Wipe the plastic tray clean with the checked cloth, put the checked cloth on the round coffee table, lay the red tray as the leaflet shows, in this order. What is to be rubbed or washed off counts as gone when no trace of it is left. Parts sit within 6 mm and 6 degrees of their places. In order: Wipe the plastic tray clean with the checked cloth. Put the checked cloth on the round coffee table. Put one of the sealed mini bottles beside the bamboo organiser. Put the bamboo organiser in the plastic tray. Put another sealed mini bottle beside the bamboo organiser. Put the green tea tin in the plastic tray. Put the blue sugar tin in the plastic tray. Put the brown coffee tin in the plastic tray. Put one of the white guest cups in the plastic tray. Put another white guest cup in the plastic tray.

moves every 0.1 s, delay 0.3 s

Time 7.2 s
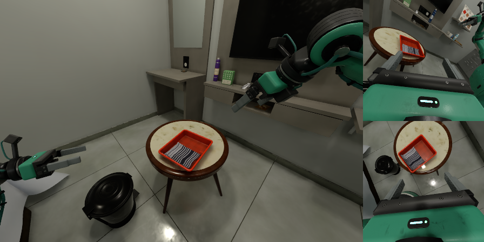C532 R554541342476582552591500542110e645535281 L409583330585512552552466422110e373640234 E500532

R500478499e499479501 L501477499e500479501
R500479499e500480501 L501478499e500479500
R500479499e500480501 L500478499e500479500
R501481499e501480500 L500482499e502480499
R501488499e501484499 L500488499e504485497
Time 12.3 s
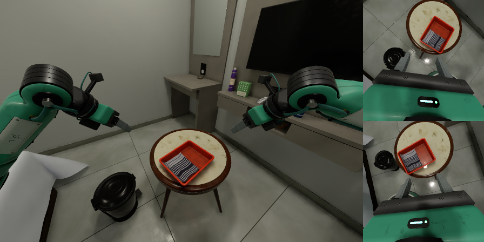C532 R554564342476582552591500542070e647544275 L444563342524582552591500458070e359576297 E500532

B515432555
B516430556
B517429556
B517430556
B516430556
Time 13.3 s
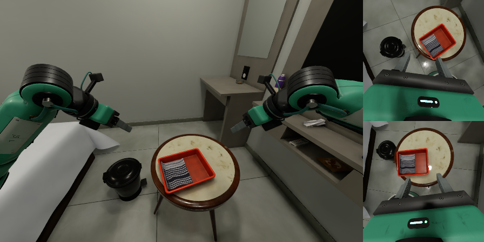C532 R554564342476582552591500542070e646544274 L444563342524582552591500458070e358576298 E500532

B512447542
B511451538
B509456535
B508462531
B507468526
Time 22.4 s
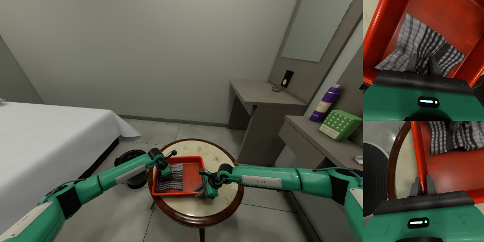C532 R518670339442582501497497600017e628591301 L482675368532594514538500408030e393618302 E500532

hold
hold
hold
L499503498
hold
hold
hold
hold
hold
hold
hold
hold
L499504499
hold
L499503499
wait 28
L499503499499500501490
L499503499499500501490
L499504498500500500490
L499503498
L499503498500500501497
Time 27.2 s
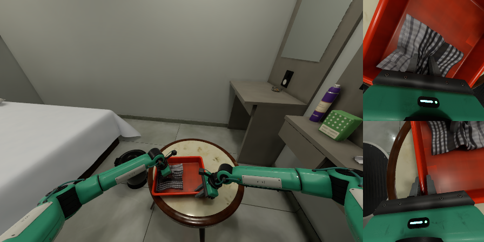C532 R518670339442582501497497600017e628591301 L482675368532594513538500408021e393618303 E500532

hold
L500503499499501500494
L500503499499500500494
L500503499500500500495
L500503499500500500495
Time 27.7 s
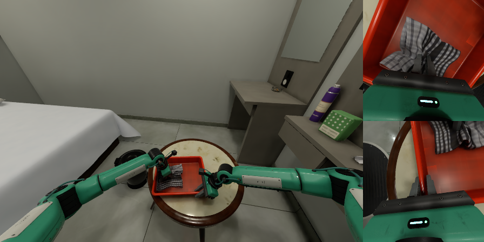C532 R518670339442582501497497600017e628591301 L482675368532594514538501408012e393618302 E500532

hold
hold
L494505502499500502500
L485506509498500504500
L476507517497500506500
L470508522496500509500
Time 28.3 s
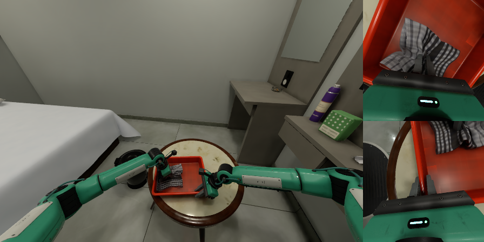C532 R518670339442582501497497600017e628591301 L482675368532594514538500408009e393618303 E500532

L469508522496500510500
L471507520497500510500
L479507505498500507500
L489506484499499504500
R500499498 L494506465
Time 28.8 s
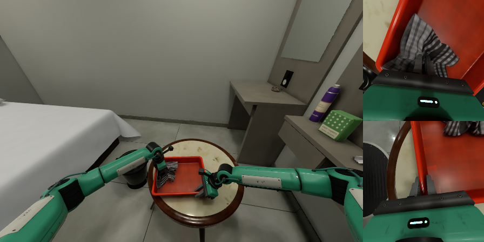C532 R518670339442582501497497600017e628591301 L471675377522597508538499407009e394614307 E500532

L497506453
L499505448
L499505447
L499505450
L499505456
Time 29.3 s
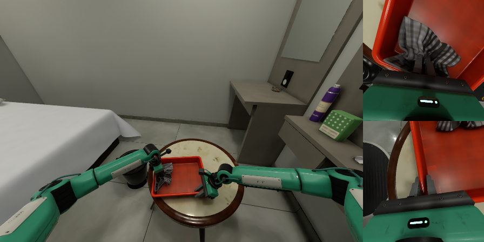C532 R518670338442581500496497600017e628591301 L466675368516598508539501408009e388613303 E500532

L505506468499500499500
L514506484501500496500
L516507499501500495500
L508508511
L495508514498500501500
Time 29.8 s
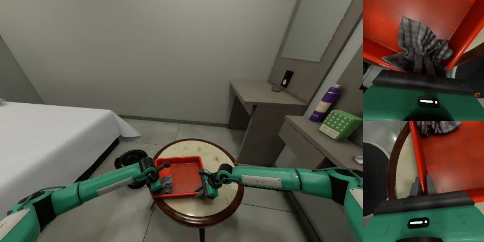C532 R518670338442581500496497600017e628591301 L468675346517598508539501408009e379616295 E500532

L483509509497500505500
L482508498498500506500
L489507484
L501506480500500501500
L513506487501500497500
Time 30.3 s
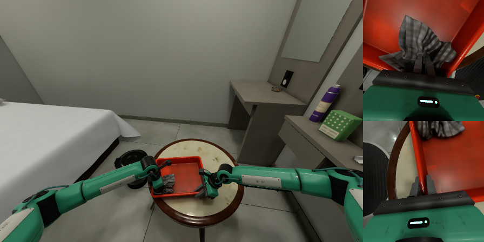C532 R518670339442581500496497600017e628591301 L469676350520598507538499408009e381616296 E500532

L516507499501500495500
L509508511500500497500
L495509515498500501500
L483509510498500505500
L482508497498500506500
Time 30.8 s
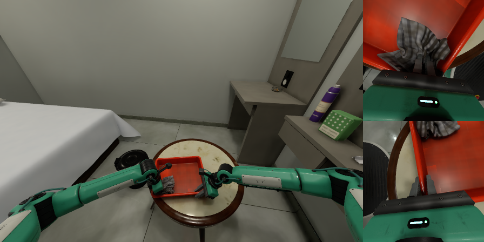C532 R518670339442581500496497600017e628591301 L472676345521597509538501408009e380617295 E500532

L489507483
L495506487
L497506507
L496507527
L496508540
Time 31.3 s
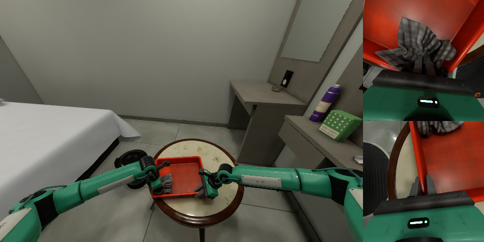C532 R518670338442581500496497600017e628591301 L468675347517598507538500408009e379615295 E500532

L496509545
L496510546
L496510546
L496510546
L497511542
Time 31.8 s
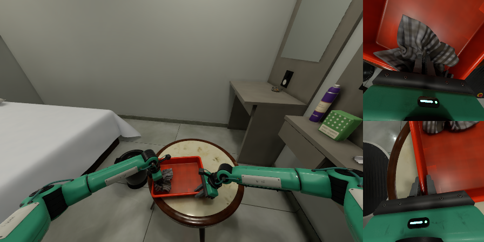C532 R518670339442581500496497600017e628591302 L467676362517598506538499408009e385614301 E500532

L497511536500500501500
L503510526501500499500
L513510514503499496500
R502502495496500499500 L511510500503499496500
L504509487501499499500
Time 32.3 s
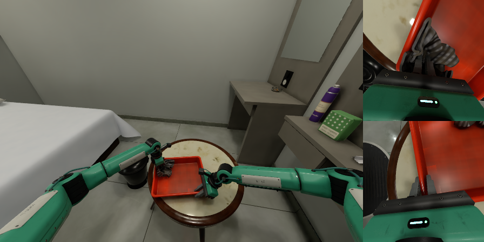C532 R518669339442581500496497600017e628591302 L466675385517598506538499407009e398611311 E500532

L494509483498499502500
L484508486497500505500
L482508498497500506500
L488507513
L502508517500500500500
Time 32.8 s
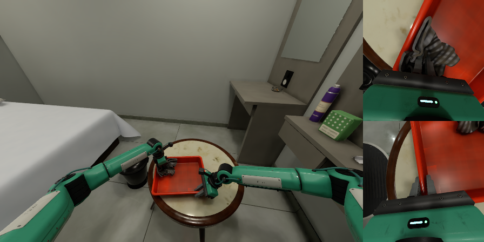C532 R518669339442581501497496600017e628591301 L470675384521597509538501408009e398612310 E500532

L518508510502500494500
L530508505504499490500
L541508502506499486500
L548507501506500486500
L551505500504500488500
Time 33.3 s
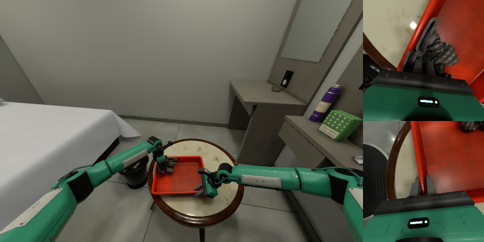C532 R518669340442582502498497600017e628591302 L470675388521597508538500407008e400611312 E500532

L552505500
L552505500500500500500
L552506500498500506500
L552507500496500510500
L548509499495500511500
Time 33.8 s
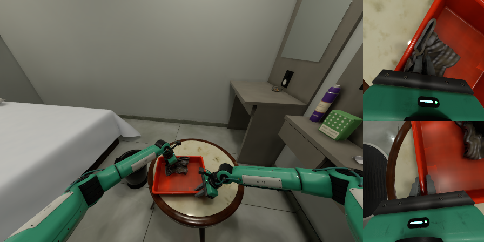C532 R518669339442582502499497600017e629591301 L494675389540590516538500408009e411616312 E500532

L542510499496500510500
L529510493
L514510482500500500500
L499509480501500496500
L486508487500500496500
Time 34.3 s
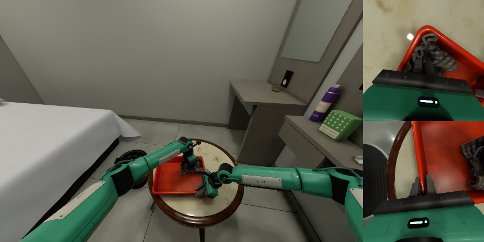C532 R518669339442582502498497600017e628591302 L520675391526596511538500408009e440610320 E500532

L483508500
L487509513498500501500
L498509516498500504500
L512509509498500505500
L516509496
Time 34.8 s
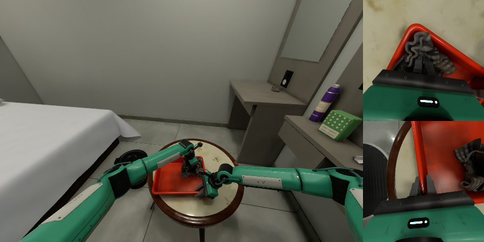C532 R518669339442582502498497600017e628591301 L520675386529595512538500408009e434613319 E500532

L511509482501500499500
L504508471502500495500
L501507463503500491500
L501507462503500490500
L501508465502501491500
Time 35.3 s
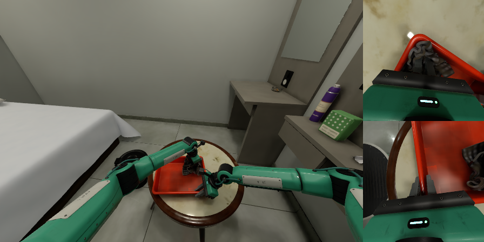C532 R518669339442582502498497600017e628591301 L523675388525596511539501408009e441610320 E500532

hold
L500509503497500502500
L500510521495500508500
L499510533496500510500
L498510534496500510500
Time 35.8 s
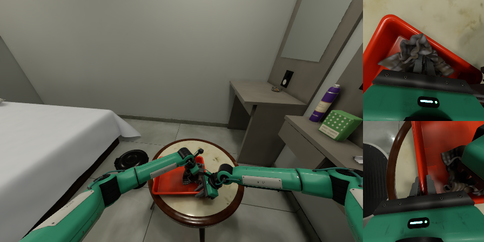C532 R519670339442582502498497600017e629591301 L524675373539590517538501408009e425619314 E500532

L498510530497500508500
L499510521499500505500
L499510510
hold
hold
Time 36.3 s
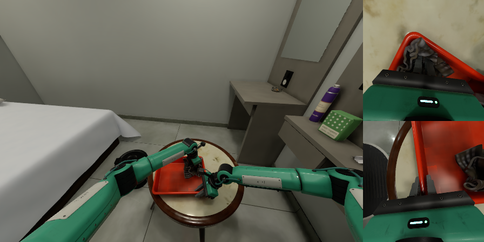C532 R518670339442582501498497600017e628591302 L524675388526596510538499408009e442609321 E500532

L497509501
L487509502501500499500
L479508501502499497500
L482508492501499497500
L494508483501499498500
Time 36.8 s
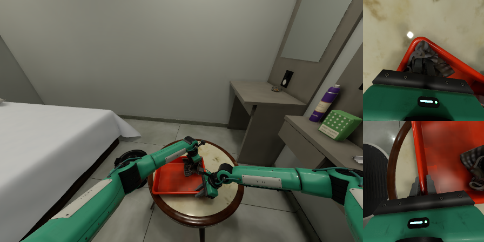C532 R518669339442582501498497600017e628591302 L523675390524596510538500407009e445608321 E500532

L508509484500500500500
L517509492498500502500
L514509506497500504500
L503509516497500504500
L485508513500500500500
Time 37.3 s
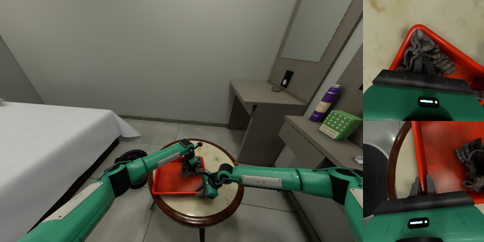C532 R519669339442582501498497600017e629591301 L521675386528595513539501408009e435611320 E500532

L469507504503500495500
L454508501504500492500
L448509500504499490500
L445512499503499491500
L445514499502499494500
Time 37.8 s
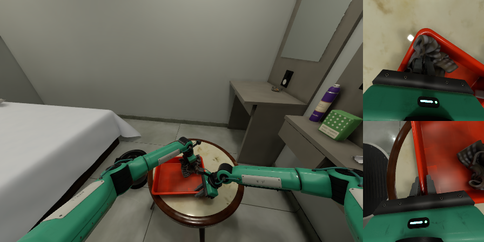C532 R518669339442582501497497600017e628591301 L516675391530594513538500407009e436610320 E500532

L445516499500500501500
L444517499497500509500
L443517498494499515500
L443516498493499517500
L449514499493499517500
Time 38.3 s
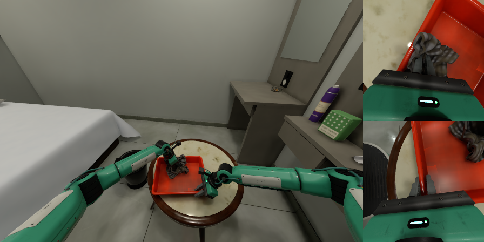C532 R518669340442582501497497600017e628591302 L490675390541590517538500407009e408615313 E500532

L457511497494499515500
L473509489497499510500
L488508481499499504500
L504507485500500499500
L515507496501500495500
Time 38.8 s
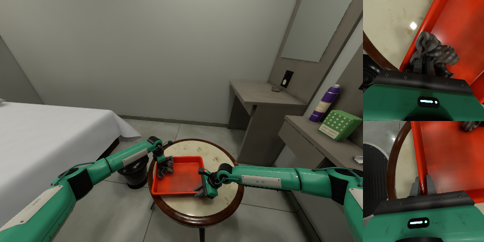C532 R518669339442582501498497600017e628591302 L467675388518598507538500408009e400608314 E500532

L514508508
L505508515
L491509511499500502500
L482509503498500505500
L494508500500499501500
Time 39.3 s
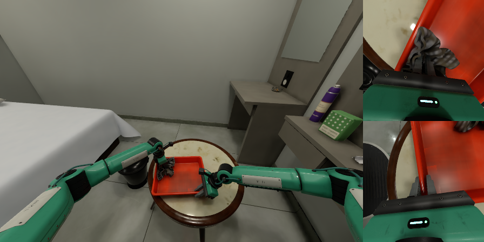C532 R518669339442581501497497600017e628591302 L471675387521597509539500408009e398609312 E500532

L517508498503499494500
L536507495506500489500
L547505492506500486500
L550504490505500487500
L551502490504500489500
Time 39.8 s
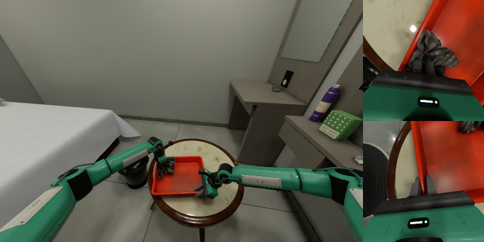C532 R518669339442581501497497600017e628591301 L473675388525596511539500408009e400609313 E500532

L550502490501500495500
L551502491499500501500
L551502491498500505500
L549503491497500507500
L544503492497500506500
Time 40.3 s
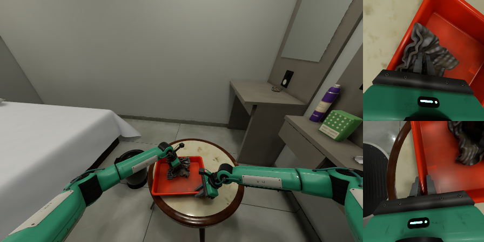C532 R518669339442581501497497600017e629591301 L500675384540590517539500408009e408615312 E500532

L534504493499500504500
L508504494500500500500
L481505495501500497500
L461507496502500494500
L454509495502500494500
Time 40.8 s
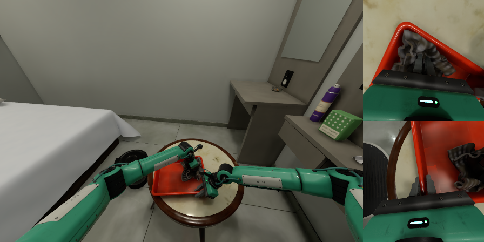C532 R518669339442581501497497600017e628591301 L521675381532594514538501408009e429613318 E500532

L452512494501500496500
L452514494501500498500
L450516494499500502500
L449517494497500506500
L449518493494500512500
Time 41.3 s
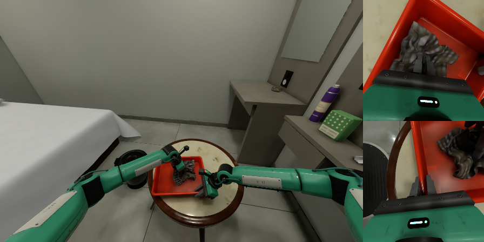C532 R518670339442581501497497600017e628591301 L502675379542589518538501408009e410616312 E500532

L449517492493500516500
L454515493493500516500
L464513493494500513500
L489511494497500505500
L515509494501500496500
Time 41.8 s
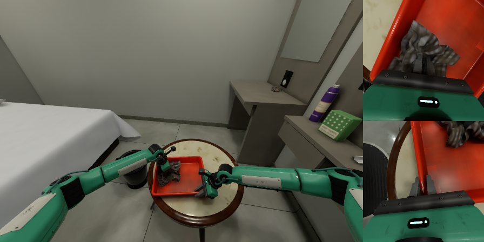C532 R518670339442581501497497600017e628591302 L478675377529595513538501408009e394612308 E500532

L535508492504500489500
L545506492505500486500
L547505492504500489500
L547503493502500492500
L547502493
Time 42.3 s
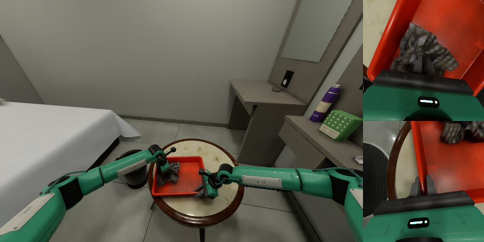C532 R518670339442582501497497600017e628591301 L482675374533593515538501408009e393612308 E500532

L547501493
L547501493500500501500
L546501494
L541501495
L531501495
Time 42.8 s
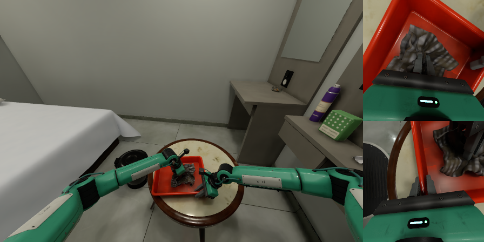C532 R518669338442582501497497600017e628591301 L507675372541589517538500408009e406617310 E500532

L506501495500500499500
L481503494
L464506494500500499500
L457509493
L454511492
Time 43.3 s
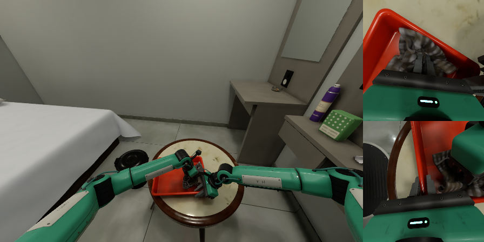C532 R518669338442582501497497600017e628591301 L520675369541589518539500408009e419618313 E500532

L453513492
L453516492498500503500
L452517491497500506500
L450517489495500512500
L450517489493500516500
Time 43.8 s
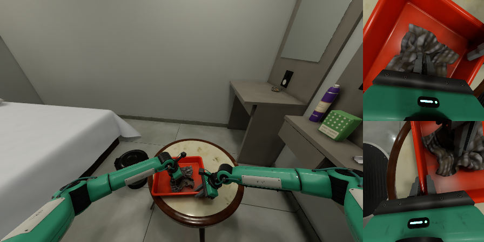C532 R518670339442581501497497600017e628591302 L499675366543588518538500408009e400619307 E500532

L455515490493500516500
L462513492494500513500
L476513494495499509500
hold
hold
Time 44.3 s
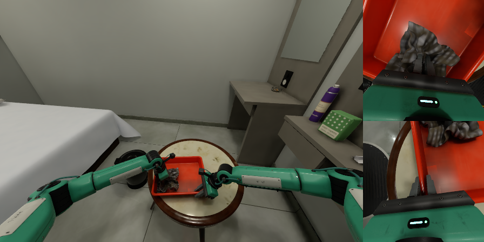C532 R518670339442582501497497600017e628591302 L476675363527596512538501408009e387613304 E500532

L495512497499500502500
R500499499496500499533
hold
hold
hold
hold
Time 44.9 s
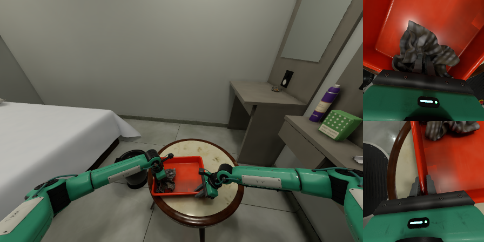C532 R518670339442582500497497600020e628591302 L473675362522597510538500408009e386611304 E500532

R500493500
R500485500
R499473501
R499465505
R499469520
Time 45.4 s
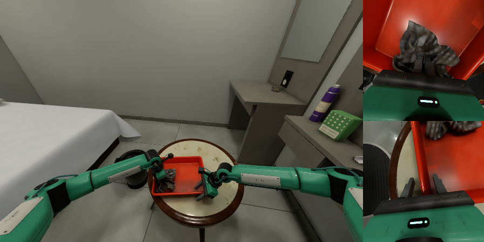C532 R518668339443582498497501600050e628591302 L473676362522597510538500408009e386611304 E500532

R498480536e489491513
R497490547e482496517
R497497553
R498500554
R498500554501500500500
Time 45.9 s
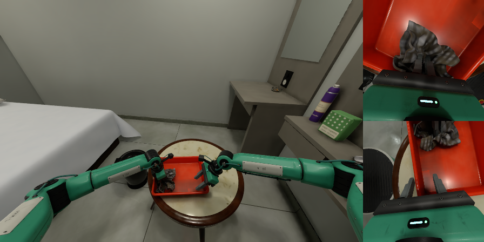C532 R518654347443582498497501600050e627584305 L473676362522597510539501408009e386611304 E500532

R498500554
R498501554
R497502552501500499500
R497505548
R499513535
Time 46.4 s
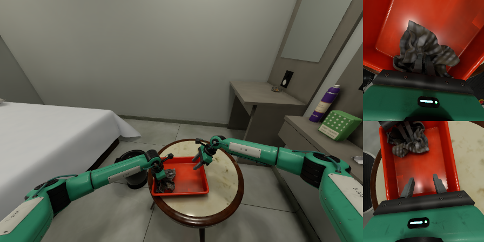C532 R517654376442582498497501600050e613588314 L473676362522597510539501408009e386611304 E500532

R500522520
R500527508
R500528502
R500523500500500500500
R499517500
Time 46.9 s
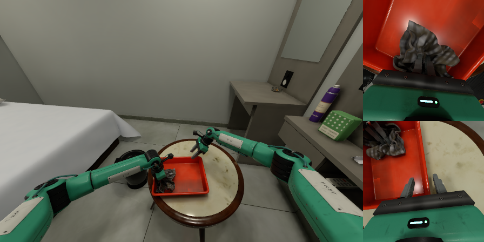C532 R516659398443582498496500600050e595592322 L473676362522597510539501408009e386611303 E500532

R500509500
hold
hold
R500500500500500500460
R500500500500500500460
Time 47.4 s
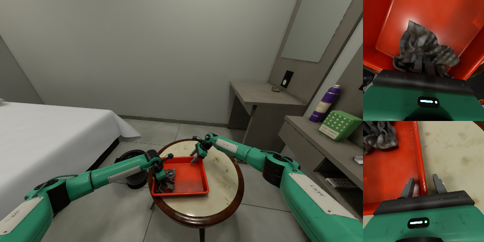C532 R516670398442582497496501600050e590598321 L473676362522597510539501408009e386611303 E500532

R499500499500500500460
R500499499500500500473
R500499500
hold
hold
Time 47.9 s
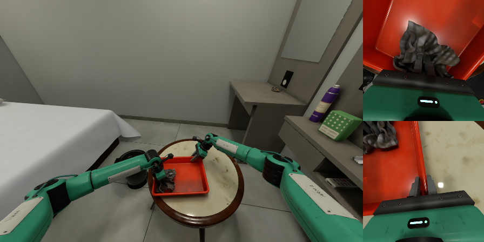C532 R516670398442582497496501600018e590598321 L473676362522597510539501408009e386611304 E500532

hold
L505511497500500498500
L518509495502499493500
L531508493503499489500
L540506493504500487500
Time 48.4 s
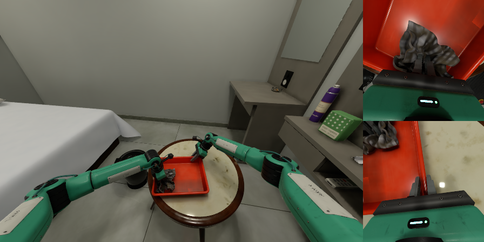C532 R516670398443582495496503600017e589598322 L473676362522597510539501408009e386611303 E500532

L544504493504500488500
L545503492503500492500
L545502493501500498500
L545501493499500502500
L545501494498500504500
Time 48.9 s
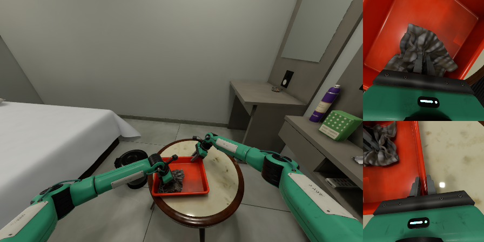C532 R516670398442582495496503600017e590598321 L488675360538591516539500408009e390617302 E500532

L544502494498500505500
L541502494497500506500
L536503495497500506500
L519503495
L492504495501500499500
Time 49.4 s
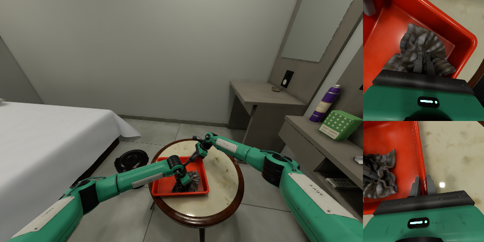C532 R516670397442582495496503600017e590598321 L512675357536592515539500408009e409620309 E500532

L469505495502500496500
L456508495502500494500
L452510494502500494500
L450513493501500496500
R500500501 L450515493
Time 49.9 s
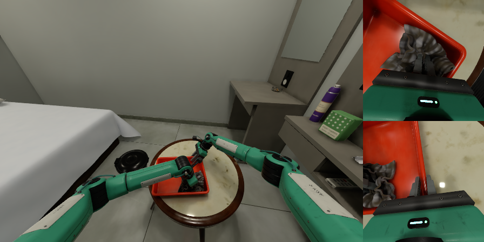C532 R516670397442582495496503600017e590598321 L516676355534593515539500408009e412620310 E500532

L449517493498499505500
L448518493495499511500
L447517492493500516500
L450515492492500517500
L456513492492500516500
